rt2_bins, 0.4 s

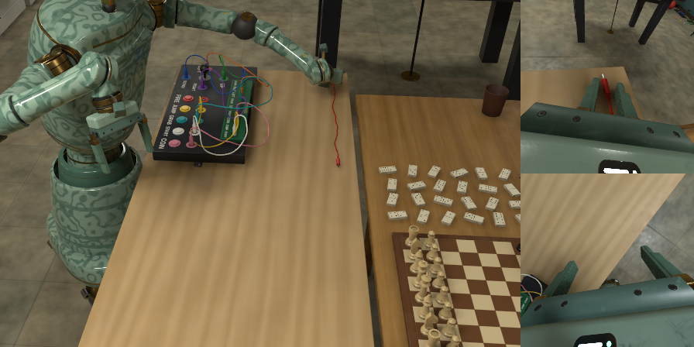R 489 -443 992, 32 -13 -94, -38 -92 -1, 110. L 687 520 775, 0 87 -50, 100 0 1, 28. Base. Camera 1234 -1400 1840, -31 73 -60, 92 40 1

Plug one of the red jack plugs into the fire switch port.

0 128 128 128 128 128 128 0 128 127 127 128 128 128 254 128 128 128
